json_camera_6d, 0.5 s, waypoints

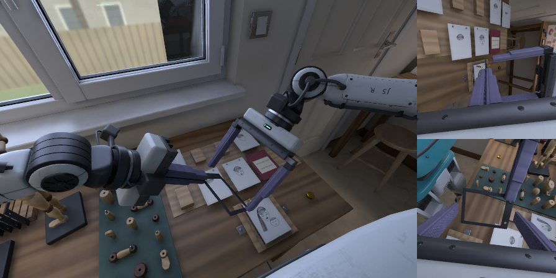R 52 101 410, -54 80 25, -58 -57 58, 128. L -20 89 413, 66 23 71, 55 -80 -25, 2. Base. Camera 570, 0 -71 -70
{"right": {"position": [0.052, 0.101, 0.410], "rotation": [-0.605, -0.172, -0.778, -0.582, -0.572, 0.579], "gripper": 0.128}, "left": {"position": [-0.020, 0.089, 0.413], "rotation": [-0.515, -0.554, 0.655, 0.547, -0.800, -0.247], "gripper": 0.002}, "base": [0.000, 0.000, 0.000]}

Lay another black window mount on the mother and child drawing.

{"right": {"position": [0.041, 0.118, 0.416], "rotation": [-0.608, -0.175, -0.774, -0.575, -0.575, 0.582], "gripper": 0.120}, "left": {"position": [-0.020, 0.089, 0.413], "rotation": [-0.516, -0.553, 0.654, 0.547, -0.800, -0.246], "gripper": 0.000}, "base": [0.000, 0.000, 0.000]}
